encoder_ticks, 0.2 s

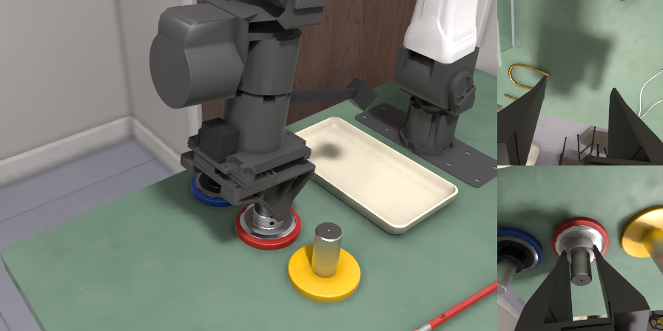R joints 1 4 120 48 90 -3, 326 -300 32, 14 0 -99, -6 100 -1, 31. L joints -1 27 72 83 86 1, 399 291 117, -4 -8 -100, -3 100 -8, 75. Camera 623 33 412, -50 -63 -60, -79 62 1
2054,2094,3416,2589,3074,2016,31,2038,2359,2869,2991,3021,2059,75

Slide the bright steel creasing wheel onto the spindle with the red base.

2054,2094,3418,2585,3074,2016,44,2038,2359,2869,2991,3021,2059,75
